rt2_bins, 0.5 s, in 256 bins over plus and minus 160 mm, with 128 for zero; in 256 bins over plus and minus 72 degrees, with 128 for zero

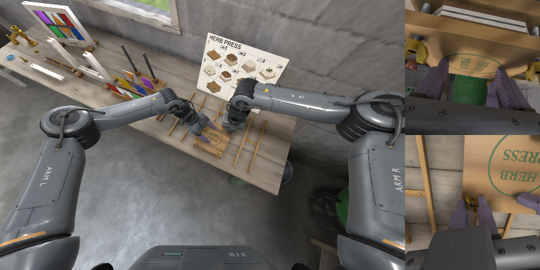R 496 -138 85, 0 0 -100, 17 98 0, 19. L 474 -41 79, -30 -65 -70, 90 -43 0, 70. Base. Head 0 69. Camera 216 0 729, 37 0 -93, 0 -100 0

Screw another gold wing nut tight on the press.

0 117 132 144 128 128 127 203 128 128 128 128 128 128 66 128 128 128 128 128
